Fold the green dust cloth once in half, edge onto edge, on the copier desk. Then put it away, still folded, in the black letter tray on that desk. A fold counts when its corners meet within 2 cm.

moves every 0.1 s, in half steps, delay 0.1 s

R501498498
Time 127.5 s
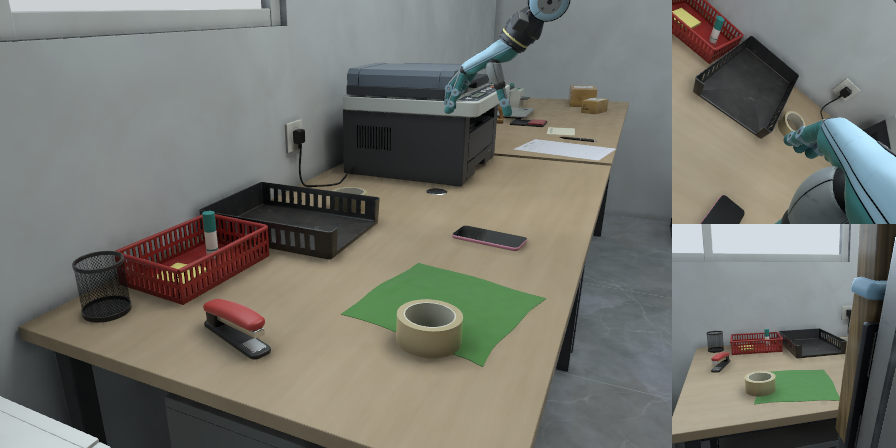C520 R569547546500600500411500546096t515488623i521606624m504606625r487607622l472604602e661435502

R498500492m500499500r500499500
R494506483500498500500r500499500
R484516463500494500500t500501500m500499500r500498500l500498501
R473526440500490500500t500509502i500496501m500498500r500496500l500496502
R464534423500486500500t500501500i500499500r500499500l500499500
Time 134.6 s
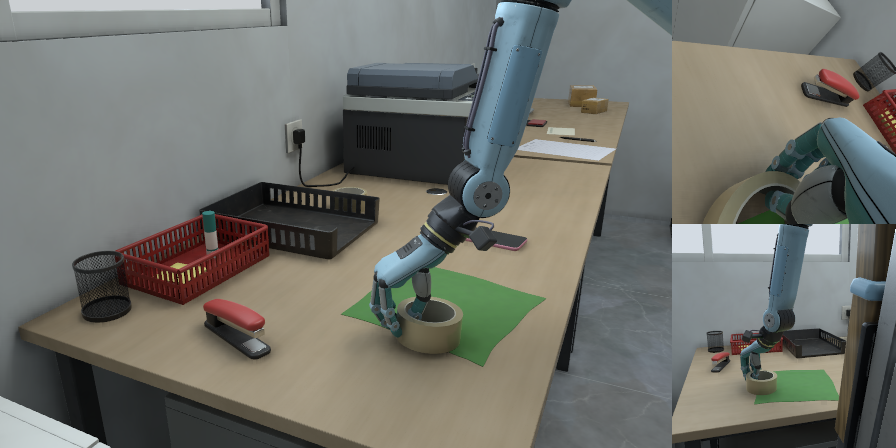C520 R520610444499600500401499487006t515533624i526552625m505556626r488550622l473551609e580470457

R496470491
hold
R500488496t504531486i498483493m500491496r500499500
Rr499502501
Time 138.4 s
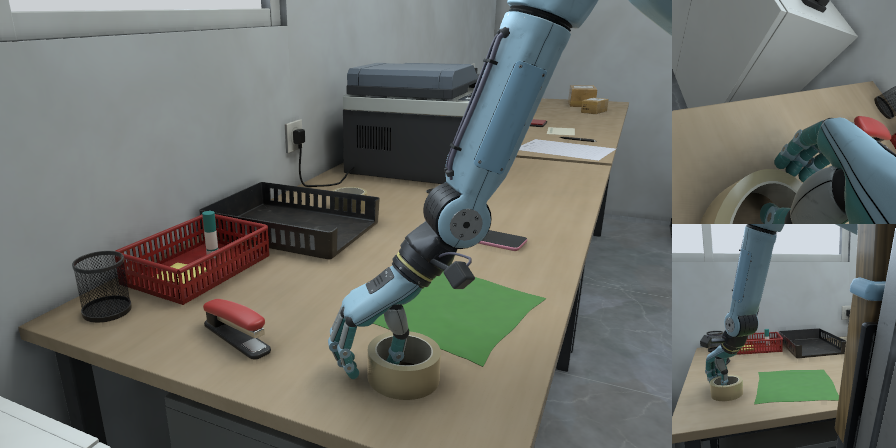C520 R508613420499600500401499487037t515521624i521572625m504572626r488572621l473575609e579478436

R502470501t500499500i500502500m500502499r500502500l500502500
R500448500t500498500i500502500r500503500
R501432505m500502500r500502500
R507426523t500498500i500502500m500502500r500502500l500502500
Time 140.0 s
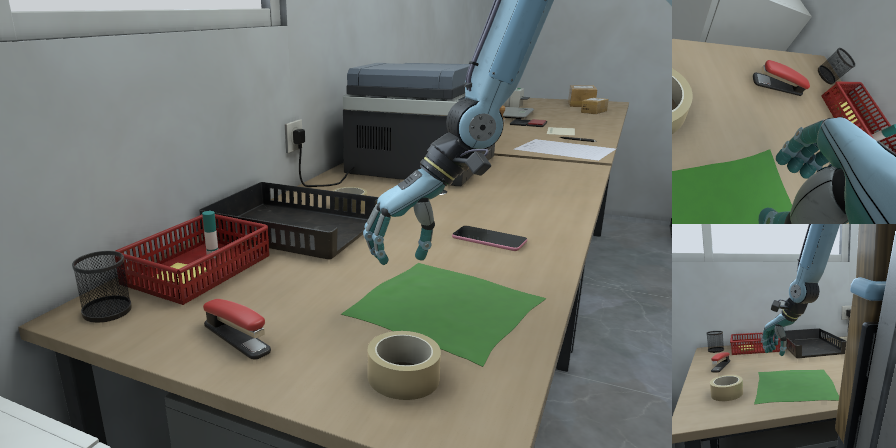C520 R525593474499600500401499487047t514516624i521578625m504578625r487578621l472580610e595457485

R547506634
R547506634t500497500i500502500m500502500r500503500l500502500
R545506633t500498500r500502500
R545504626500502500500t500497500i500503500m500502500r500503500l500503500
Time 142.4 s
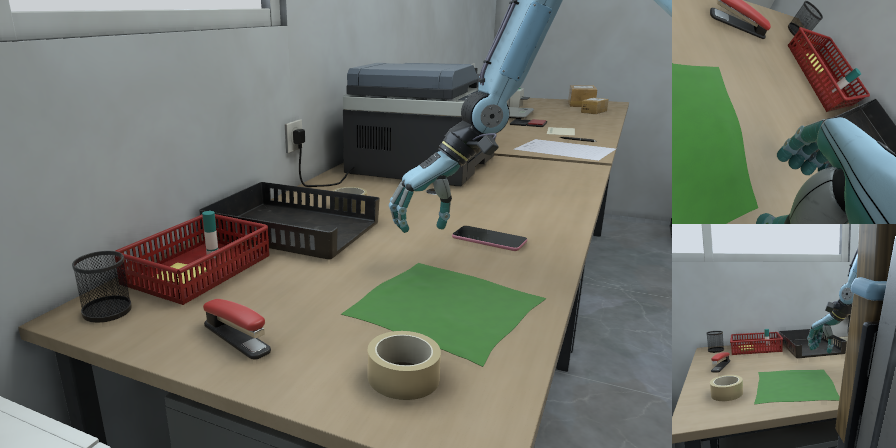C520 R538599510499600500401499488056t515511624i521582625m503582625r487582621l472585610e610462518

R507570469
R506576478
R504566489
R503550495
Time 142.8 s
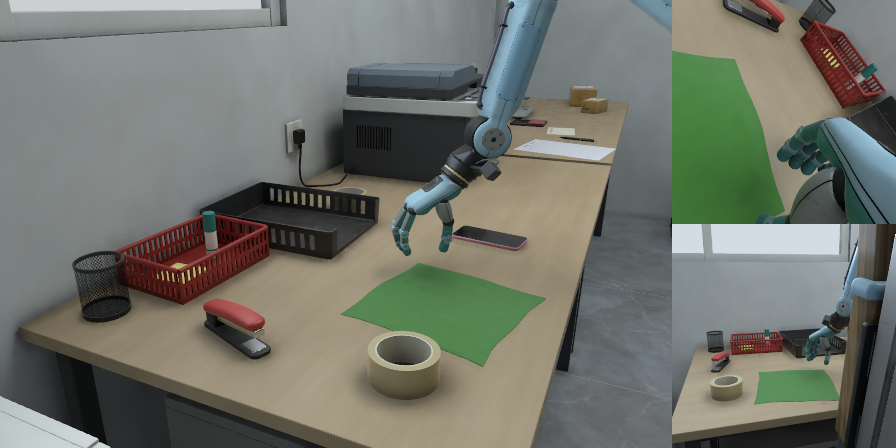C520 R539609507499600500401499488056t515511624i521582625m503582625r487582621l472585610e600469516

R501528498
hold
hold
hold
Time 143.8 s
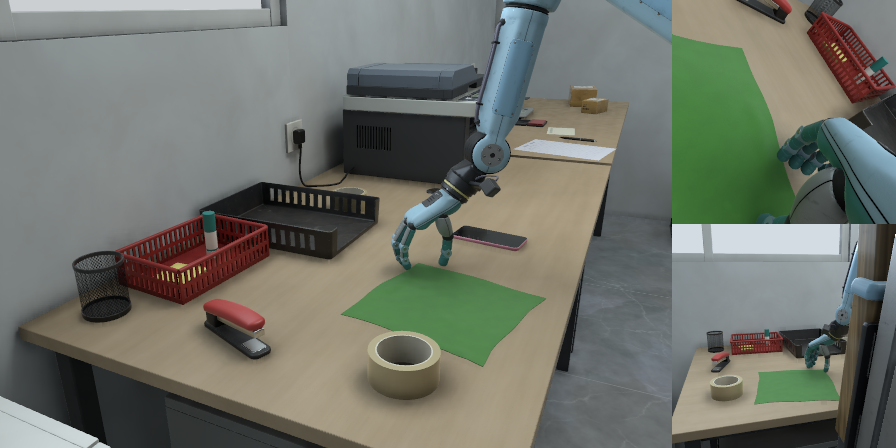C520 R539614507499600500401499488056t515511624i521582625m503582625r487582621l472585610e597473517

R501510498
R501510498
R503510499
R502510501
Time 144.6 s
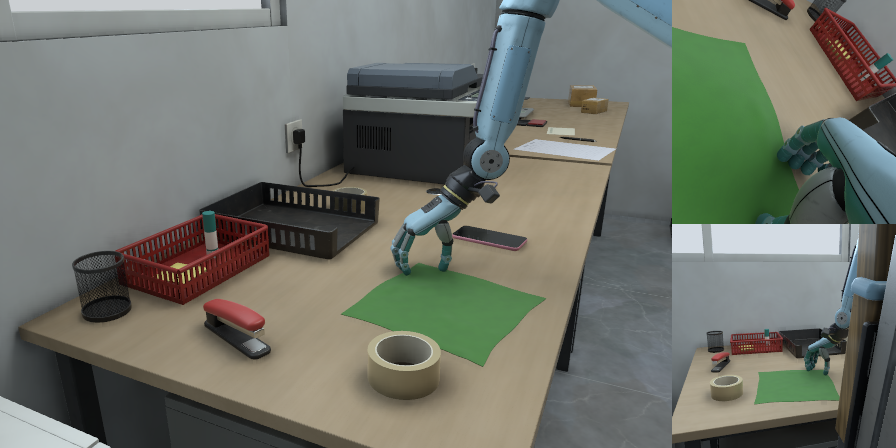C520 R538616507499600500401499488056t515511624i521582625m504582625r487582621l472585610e595475517

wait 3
R502502501
R502504501t500502500i500498500m500499500r500498500
Rt500501500i499500500r500496500l500496500
R503504499t500506500i500497500r500495500l500493500
Rt500511500i500495500m500498500r500496500
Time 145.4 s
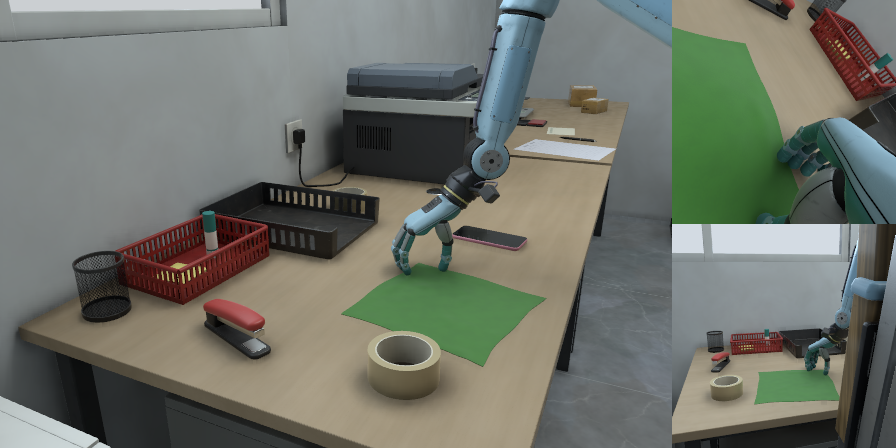C520 R539616507499600500401499488054t515512624i521580625m504582625r487578621l472580610e595475517

Rt500515499i500493500m500497500
Rt501514499i500494500m500496500r500498500l500498500
Rt501512498i500494499m500495499r500496500l500497500
Rt501509498i500493499m500494499r500494500l500495500
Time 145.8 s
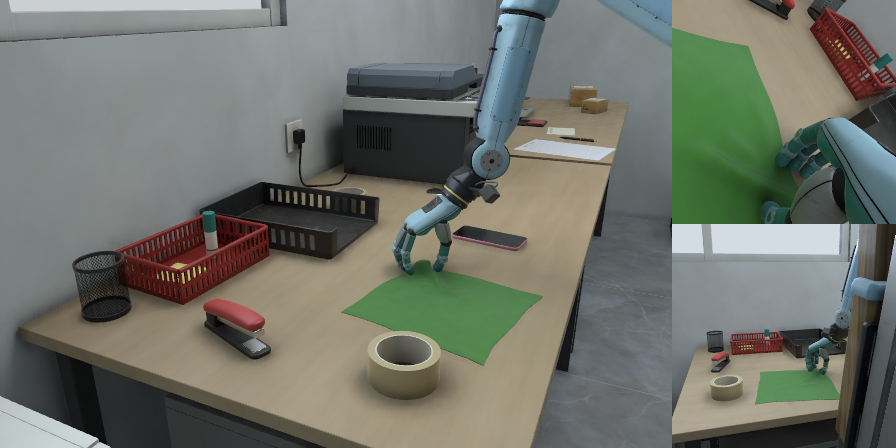C520 R539616507499600500401499488036t516525623i521574625m505578625r487576621l472577610e595475517

Rt500507499i500493499m500494500r500494500l501495500
Rr500495500l501495500
Rt500504500i500495500m500497500l500496500
Rt500504500i500495500m500496500r500496500l500496500
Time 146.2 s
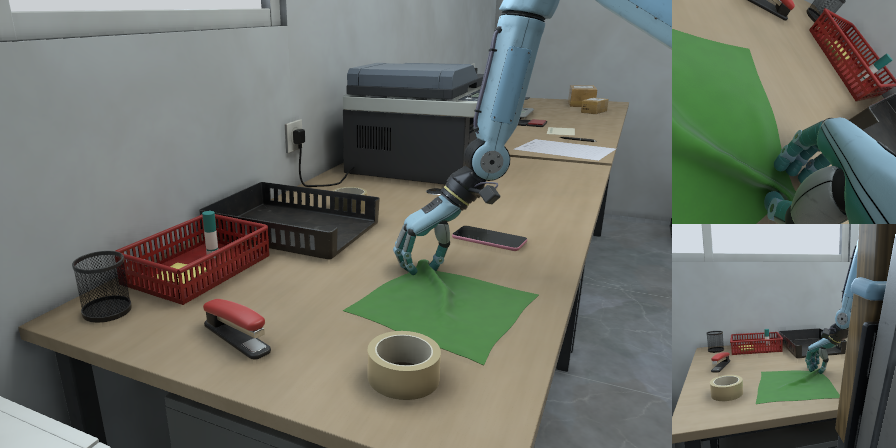C520 R538617507498600500401498488023t516532622i521568624m505572624r487569621l473571610e595475517

Rl500497500
Ri500496500m500496500r500496500l500496500
Rt500499500i500498500r500496500l500496500
Rt499498501
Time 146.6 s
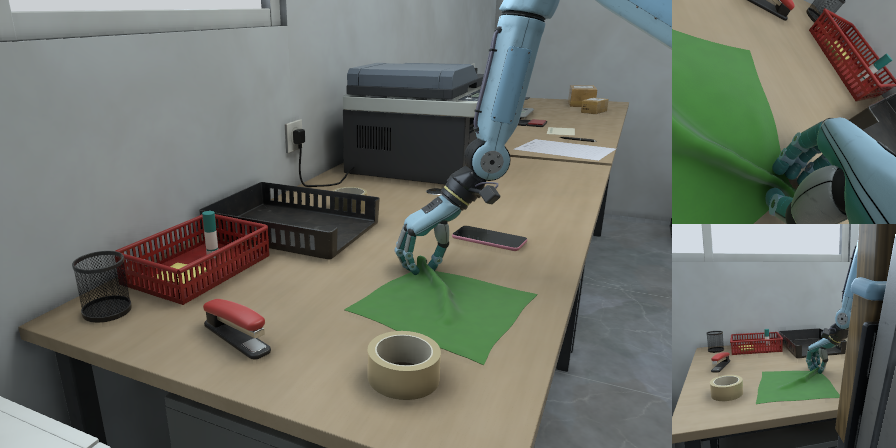C520 R538617507498600500401498488016t516535622i521564624m505567624r487565621l472567610e595475517

Rt499496501i500500501r500497500l500497500
Ri500501501m499500501
R503500499t499495501i500502501r500500501l500499500
R503492499t500494501i500504500m500502500r500504501l500504500
R503482499500496500500t500491501i500507500m500504500r500509500l500509500
R501468498497490501500t500491501i500507500m500505500r500510500l501509500
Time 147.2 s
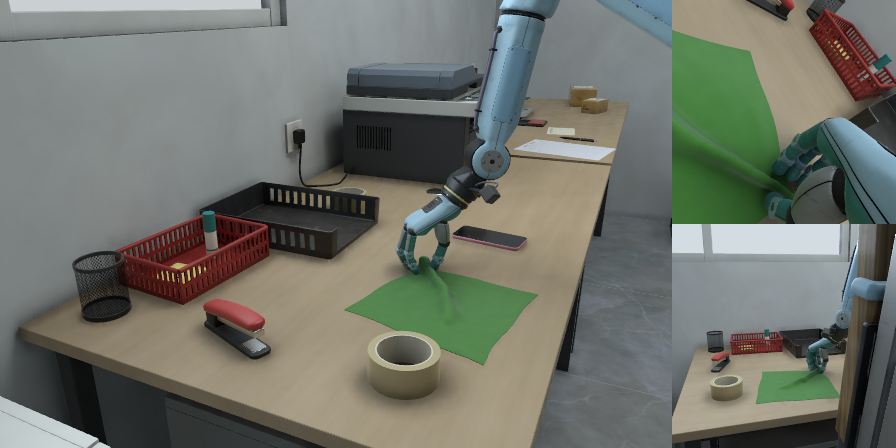C520 R539616507499600500401499488023t515529623i521566625m504568625r487564622l472566610e596474517

R502458501495480504500l500507500
R502454504493470505500r500503500
R504458509491462507500
R504472509490460506500
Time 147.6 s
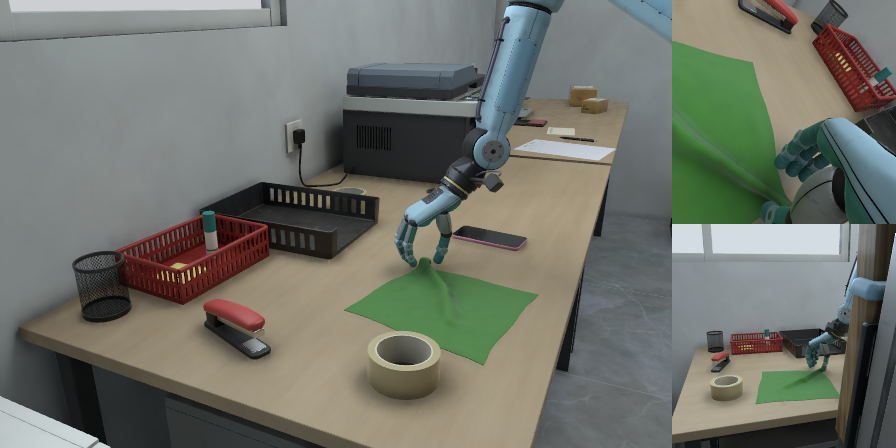C520 R539610507497600497403497477035t515522624i521572625m504572625r487573622l472574610e606474528

R504484509490460508500
R501492510490464508500e665674685
R499488518494468510500e673710668
R497484521494470510500e651720630
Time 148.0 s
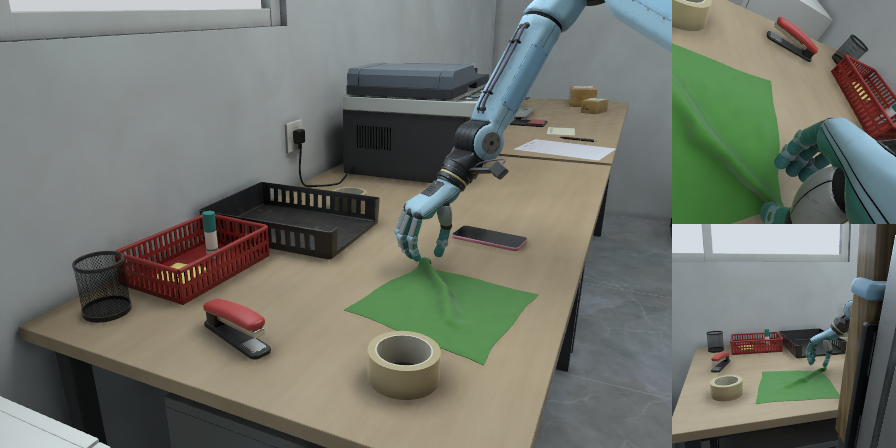C520 R539609507496600491410493456035t515522624i521572625m504572625r487573622l472574610e629495555

R499484522492468509500e624704589
R501488519489462510500e587692553
R503494515488456509500e559676530
R504496514488454509500e539658513
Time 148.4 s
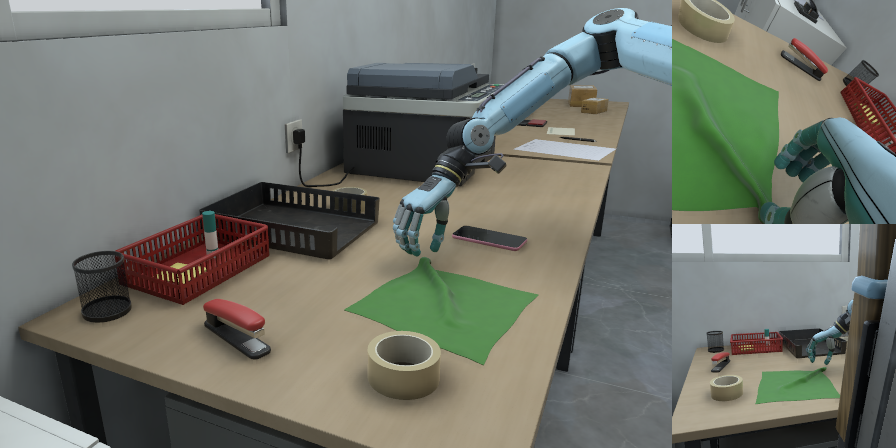C520 R539607510494599486421487441035t515522624i521572625m504572625r487573622l472575610e646526567

R502498513488452509500e518636501
R502500513488452509500
R501500514488452509500
R503500515488452509500
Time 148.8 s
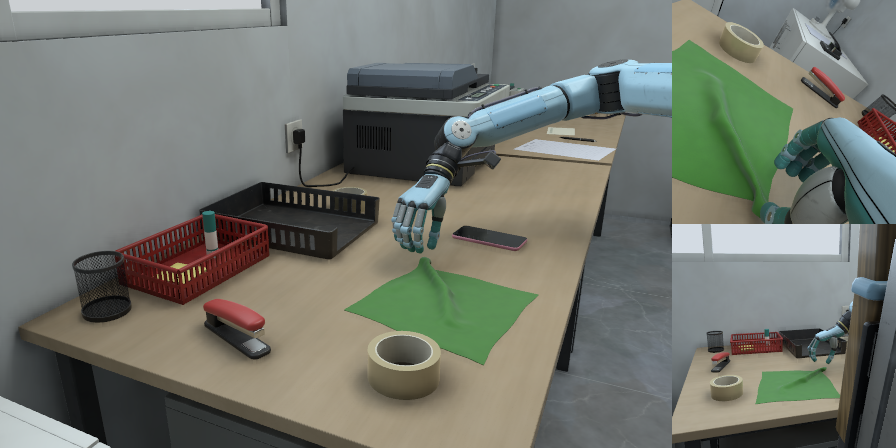C520 R539607513494597478439479423035t515522624i521572625m504572625r487573622l472575610e647546566

R504500514488452509500
R502500513488450509500
R502502513488452509500
R500500512489452510500
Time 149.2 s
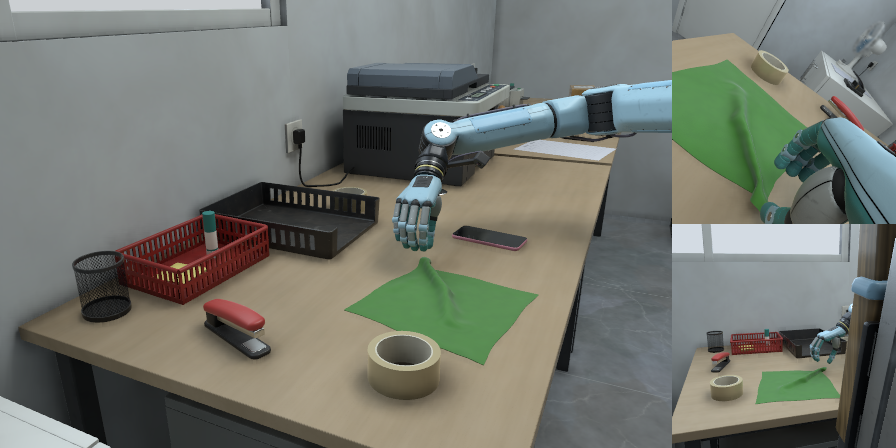C520 R540607515496595470463470412035t515522624i521572625m504572625r487573622l472575610e641555564

R500502512489452510500e441528477
R501502510490452508500e435524476
R501506510489454507500
R500510512491456507500
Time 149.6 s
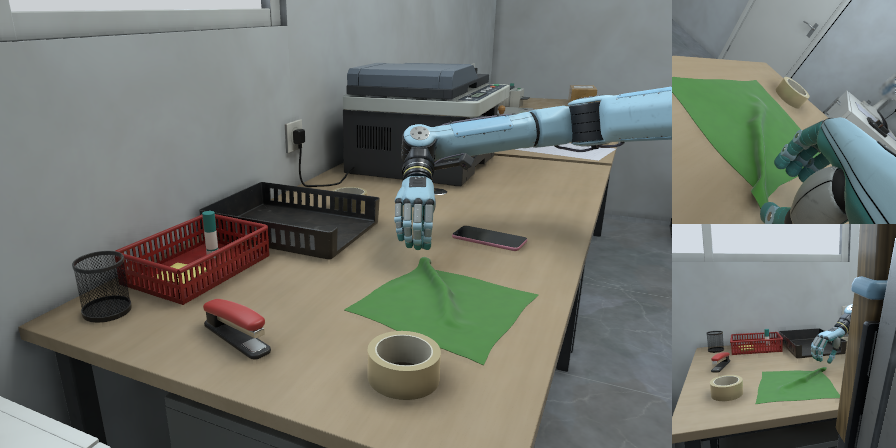C520 R540608517499593463489464408035t515522624i521572625m504572625r487573622l472575610e632559560

R501516510493464505500
R500522504495474504500
R501520503496484502500
hold
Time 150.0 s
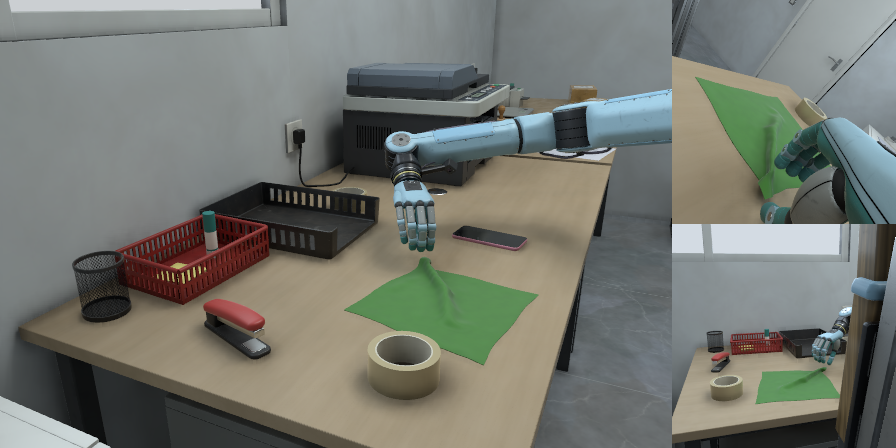C520 R540611518504591460508459409035t515522624i521572625m504572625r487573622l472575610e625561557

R501504498500496500500
hold
hold
R501500498
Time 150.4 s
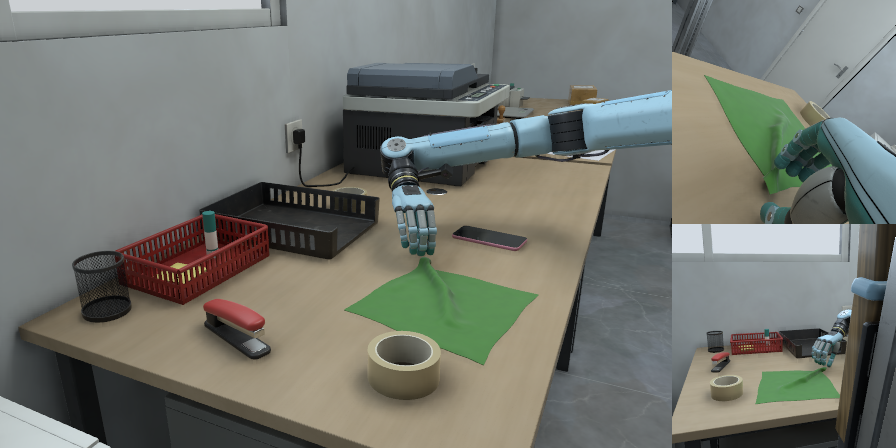C520 R540612518505591459510459409035t515522624i521572625m504572625r487573622l472575610e624561556

R501504494
R502506489
R501506482
R502504476
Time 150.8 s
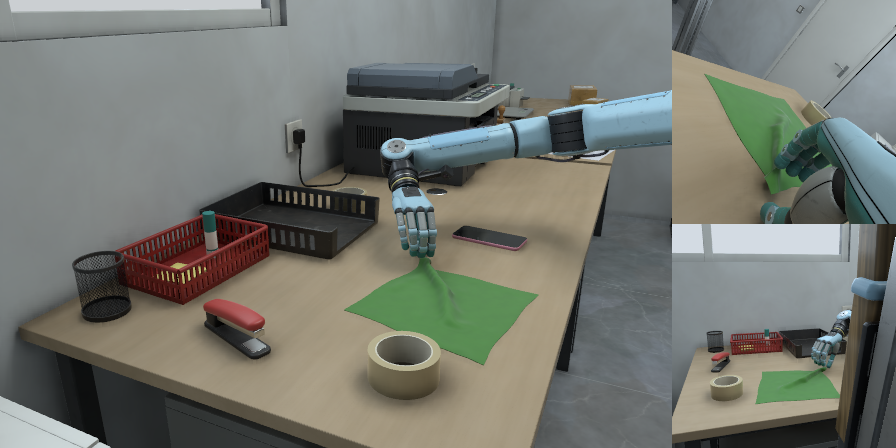C520 R540613517505591459510459409035t515522624i521572625m504572625r487573622l472575610e624562556

R503502474
R504498477
R502498485
hold
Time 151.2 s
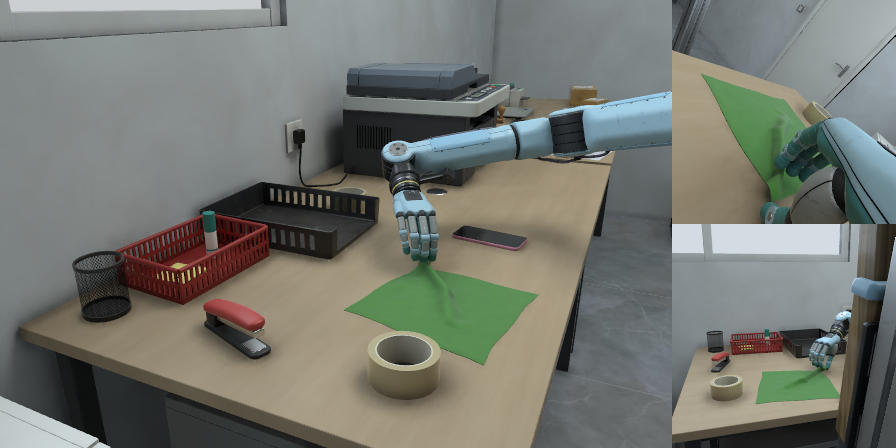C520 R540614514505591459510459409035t515522624i521572625m504572625r487573622l472575610e624562556

hold
Rt500502500m500499500r500498500l500499500
Rm501500500r500496500l500496500
R501496498t500507499i500498500m500499500r500495500l500495500
Rt501511498i500495500m500498500
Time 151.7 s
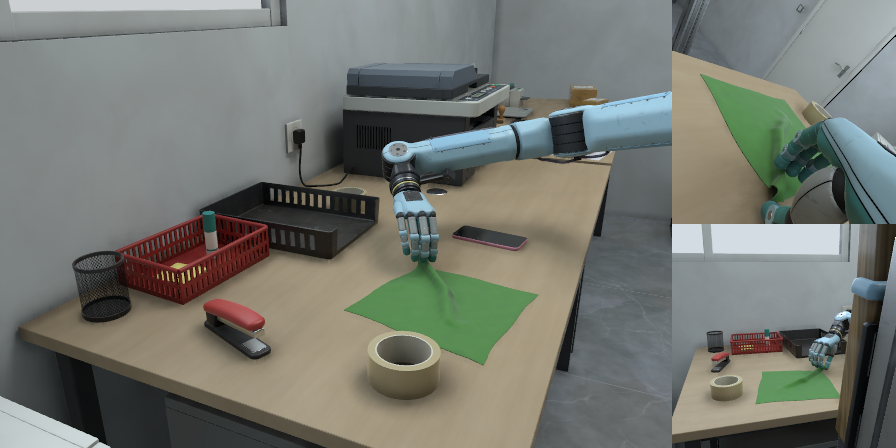C520 R540614514505591459510459409033t515524624i521571625m504572625r487569622l472571610e624562556

Rt501512497i500494499m500497499r500498500
Rt501509498i500495499m500496499r500498500l500498500
Rt500506499i500496499m500496499r500497500l500497500
R502496501m500497500
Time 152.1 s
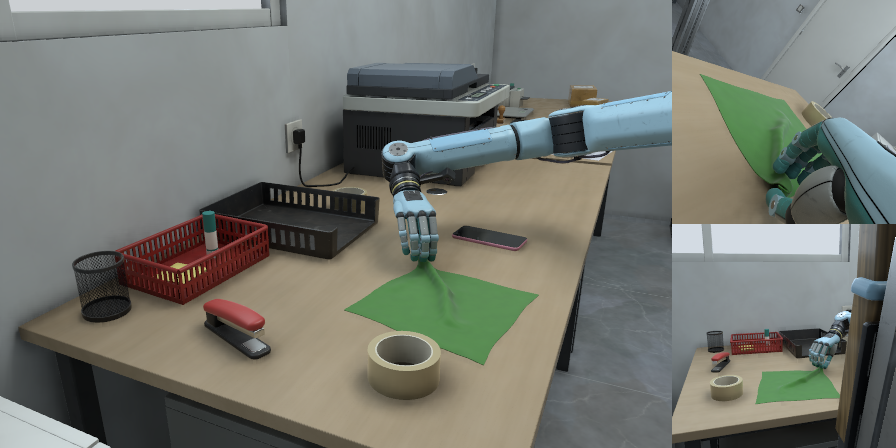C520 R540614514505591459510459409014t516537622i521564624m504567624r487565622l472568610e624562556

Rt500503500i500497500m500498500r500498500l501497500
Rt500503500m500498500r500498500
Ri500497500m500497500r500497500l500497500
Rt500503499r500497500
R500496500t500503499i500497500m500497500r500497500l500497500
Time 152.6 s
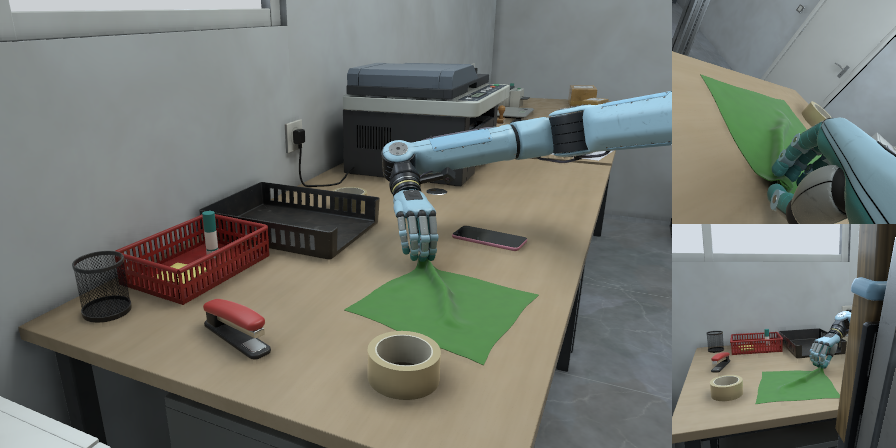C520 R540613514505591459510459409007t516540621i521561624m504564624r487562622l472564610e624562556

hold
Rt500502500i500498500m500498500r500498500l500498500
Rt500502500i500498500m500498500r500498500l500498500
R503498499m500498500
Rt500502500i500498500m500498500r500498500l500498500
Rt500502500i500497499m500498500r500498500
R501498498t500502500m500498500r500498500l500498500
Rt500503499m500498500r500498500
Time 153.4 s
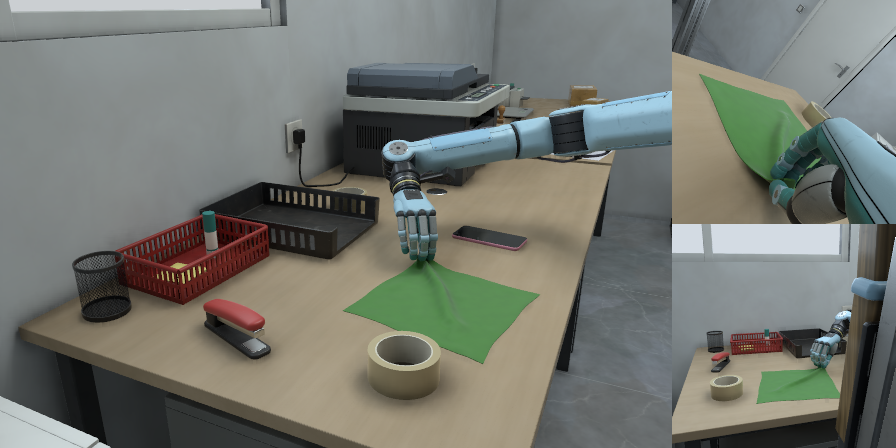C520 R540613514505591459510459409000t516544621i521558624m504558624r487556622l472559610e624562556

Ri499497499l500498500
hold
Rr500499500
Rt500503499
hold
Rm500499499
Ri500496499
R502492489504500500500m500499500
R504486477511500502500e508488507
R508474454521500503500e513470514
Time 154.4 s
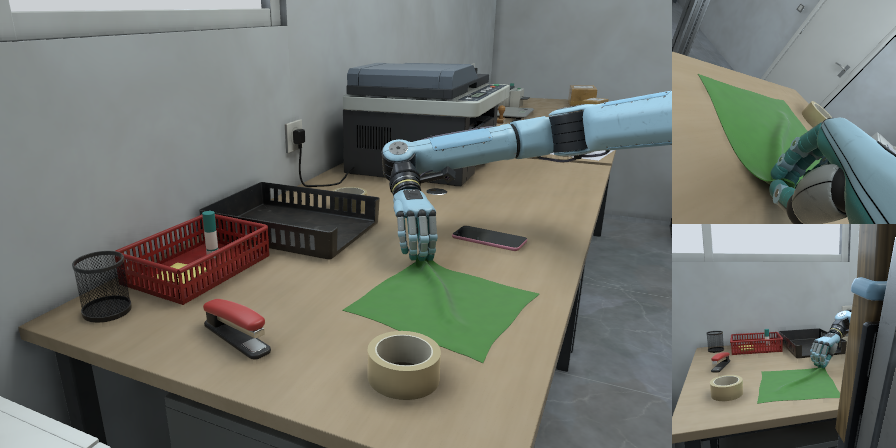C520 R540612513505593462510462408000t516544621i521557624m504558624r487555622l472558610e625561557

R513462434533500503500t500504499m500499500l500499500e512446519
R515452414542500504500r500499500e505422519
R518446402547500507500e494402515
R516442398547502507500i500496499m500499500e482392508
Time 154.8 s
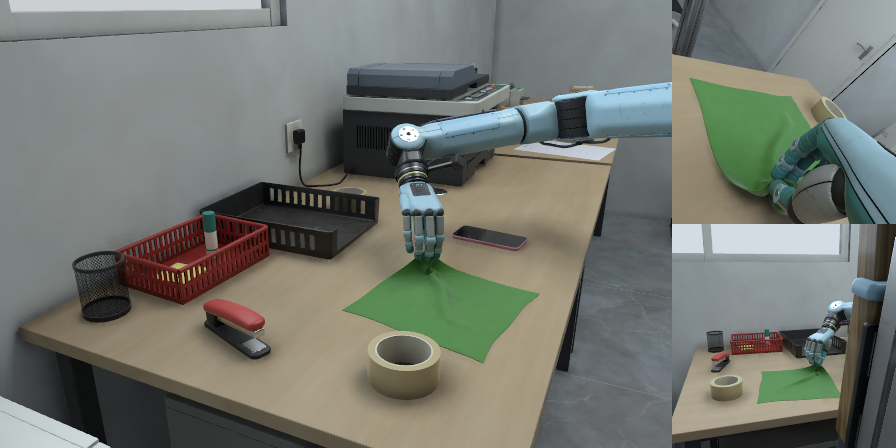C520 R542606500502599485511484402000t516544622i521557624m504557624r487554622l472557610e625550559

R514440397545504506500e469386498
R507438400540512503500l500499500
R504434403534520501500t501505499i500495499m500498500r500499500
R497432406530524501500
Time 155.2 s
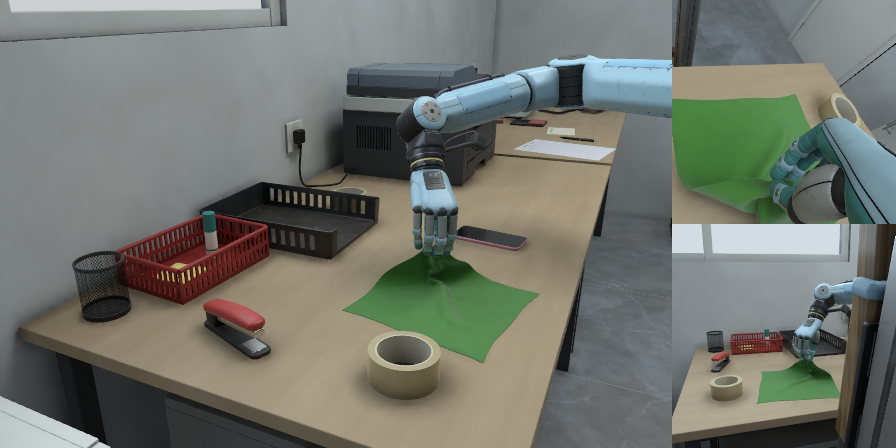C520 R543596486501600507504507400000t516544622i521557625m504557625r487554622l472556610e619531558

R493430405528526500500m500498499e446384462
R488432405528528500500t500506498i500494498m500497499r500499500l501498500e438384448
R485436408526530499500r500499500e438390440
R478446418522534499500
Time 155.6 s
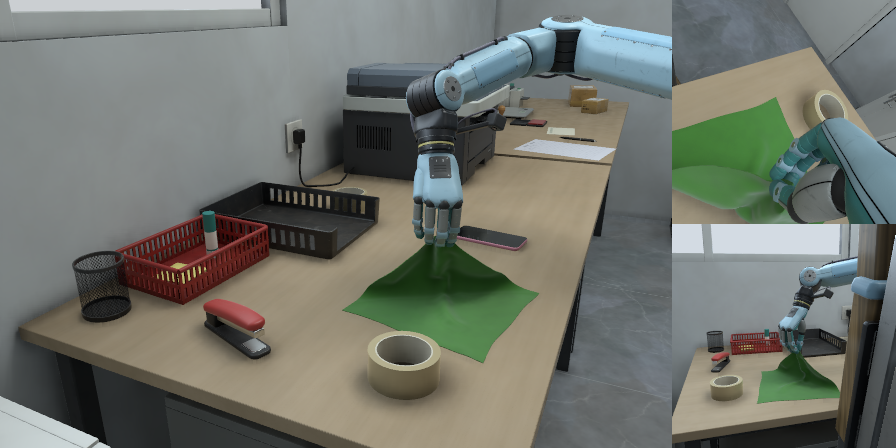C520 R542587473503598521491521403000t516544622i521556625m504556625r487553622l473554610e610513551

R474458429518540497500i499494498r500499500
R468470440514544496500
R465478445512548495500
R461484447512548495500e454444436
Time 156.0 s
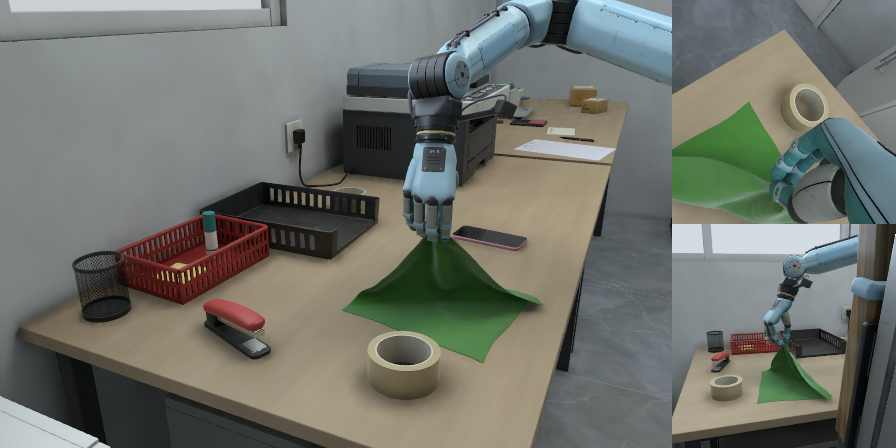C520 R537581463511595528470530410000t516544622i521556625m504555625r487552622l473554610e601499540

R459486448512550495500e452452432
R458486450512550495500
R458486450510550494500
R459486455510548494500
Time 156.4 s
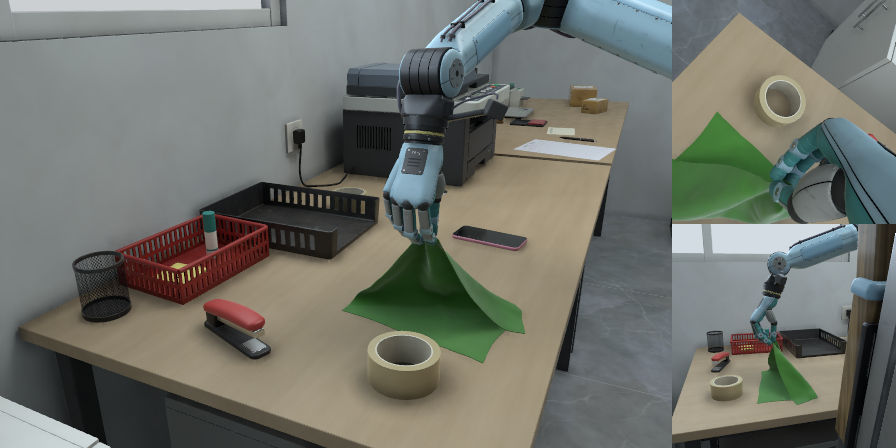C520 R531579455522593529447537423000t516544622i521556625m504555625r487552622l473554610e594492529

R462488457509544496500
R471490467508534498500
R480492474505524499500
Rt501507497
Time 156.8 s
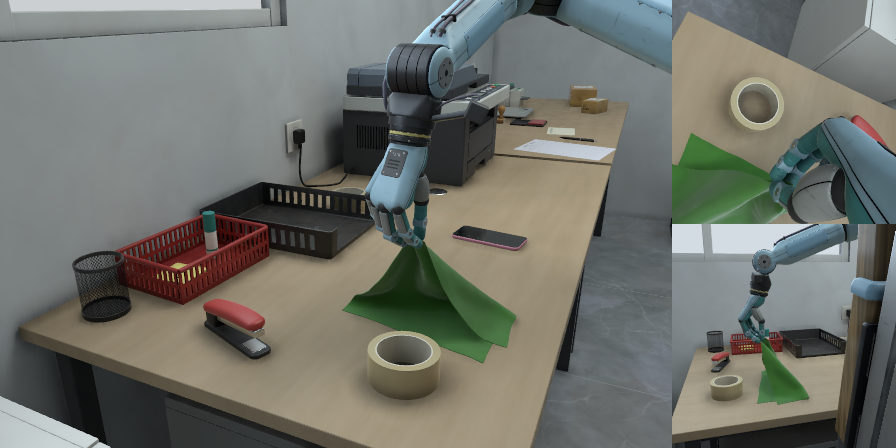C520 R526578449531591528434541438000t516544622i521556625m504555625r487552622l473554610e588487519

R497496494503506499500
hold
hold
hold
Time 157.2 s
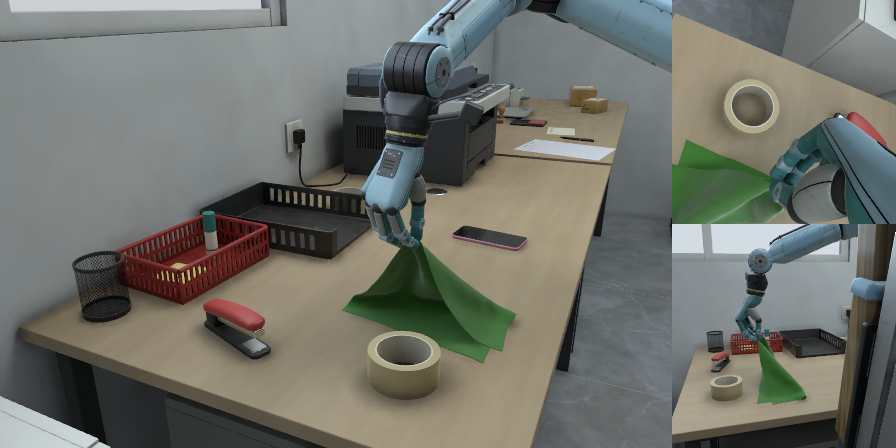C520 R525578449532591528432542440000t516544622i521556625m504555624r487552622l473554610e588486518

hold
hold
R502498501
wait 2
R496500495500504500500
R488502488501506498500
R479506481502510497500e476514477
R472508477504512498500e471518471
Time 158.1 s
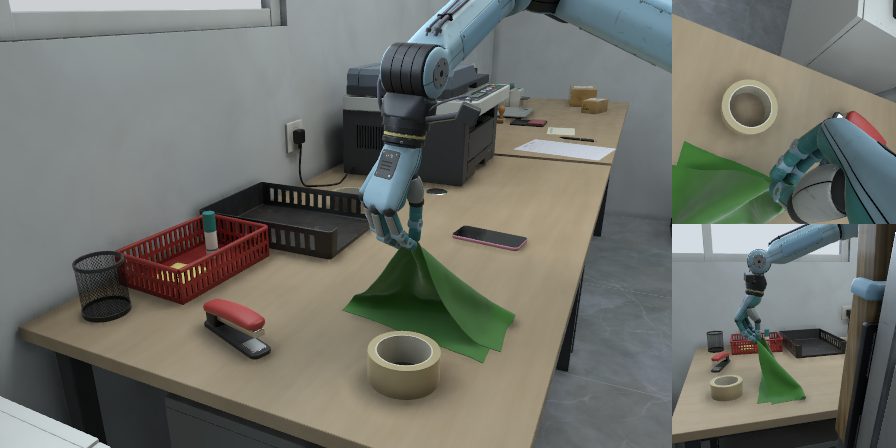C520 R523578447534590527431543443000t516544622i521556625m504555624r488552622l473554610e586487516

R472508477504512498500e472516469
R474506480504510498500
hold
hold
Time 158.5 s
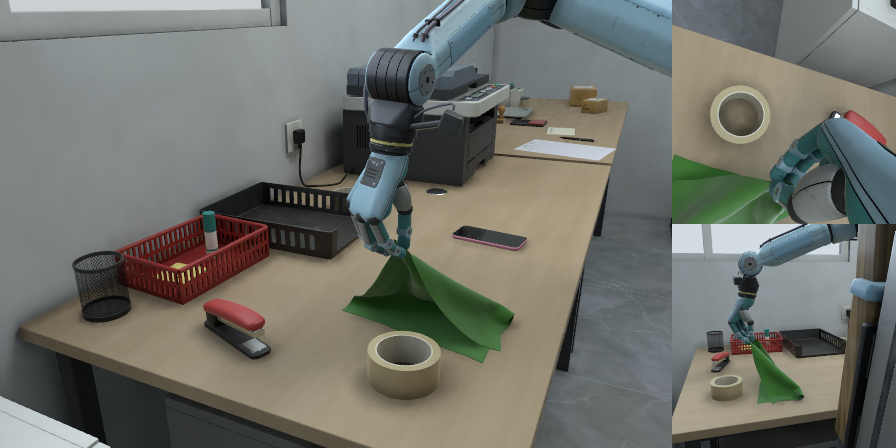C520 R519580445536589527428545447000t516544622i521556625m504555624r487552622l473554610e582489511

hold
hold
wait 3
R499498497
R493500496500504500500
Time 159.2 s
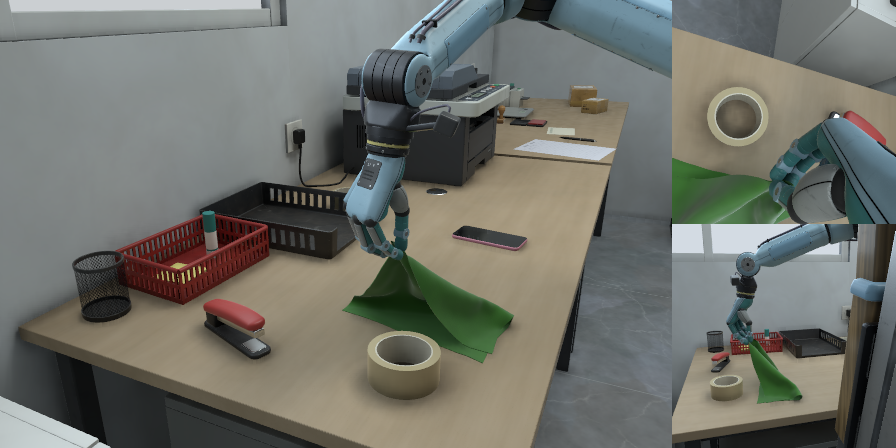C520 R519580444536589527428545447000t516544622i521556625m504555624r487552622l473554610e582489511

R486502492501508498500
R477504489502514497500
R470506487503516495500
R467514497504522493500
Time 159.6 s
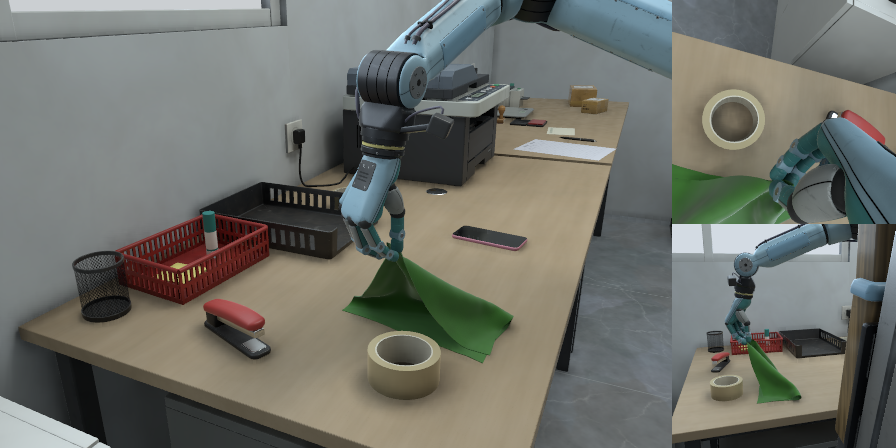C520 R516580443539588526426547451000t516544622i521556625m504555624r487552622l473554610e579491508

R467520513505526491500
R469526528505528491500
R473530542505530491500
R474532548503530490500e486532501
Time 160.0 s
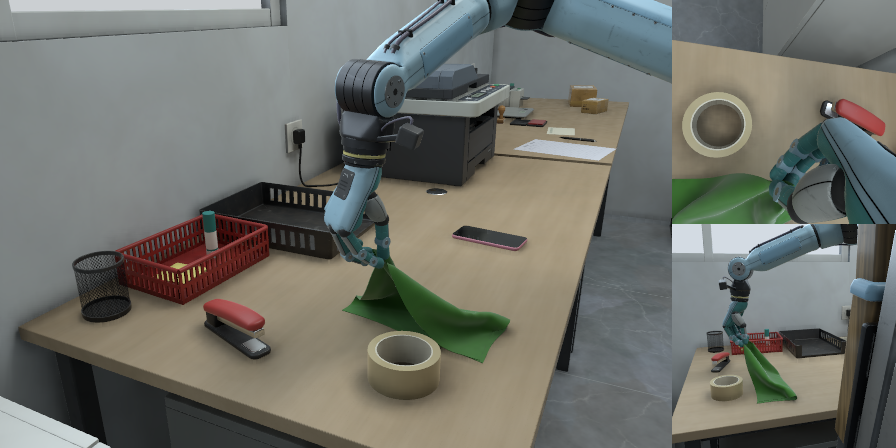C520 R511584445546586522423551463000t516544622i521556625m504555624r487552622l473554610e576494505

R475532550503530490500e486534504
R480526542505526491500e489530503
R486520531504520493500e491522499
R493512519
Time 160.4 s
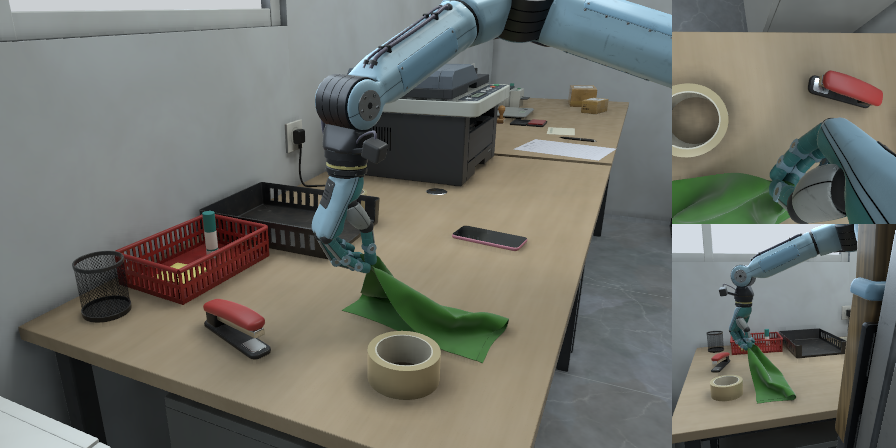C520 R507589452554583516421556476000t516544622i521556625m504555624r487552622l473554610e574499505

hold
hold
hold
hold
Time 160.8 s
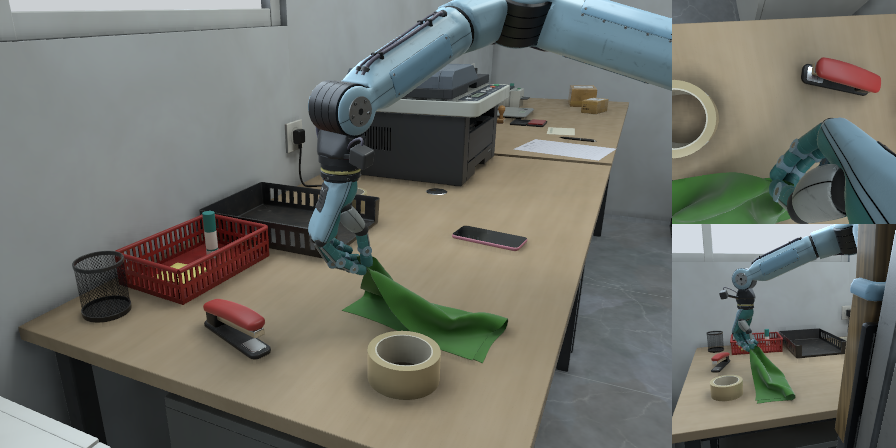C520 R507590454556582514421557480000t516544622i521556625m504555624r487552622l473554610e574500505

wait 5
R507492504
R513486510
R522478518
R527474521
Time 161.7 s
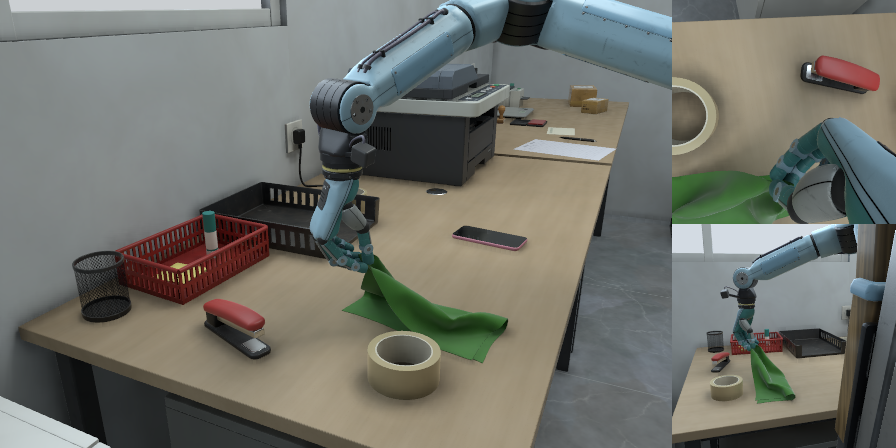C520 R508589455556582514421557480000t516544622i521556625m504555624r487552622l473554610e575498507

R531472523
R533472526
R534474529499498502500
R536476530
